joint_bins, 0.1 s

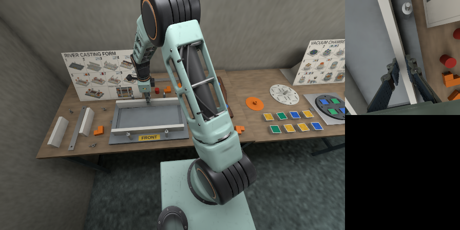R joints -23 44 4 95 -2 40 -63, 506 233 915, 0 2 -100, 100 0 0, 17. Torso joints 431. Base. Head -5 58. Camera -11 129 1552, 53 -5 -85, -9 -100 0

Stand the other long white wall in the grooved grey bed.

128 128 128 128 128 127 128 1 128 128 128 128 128 128
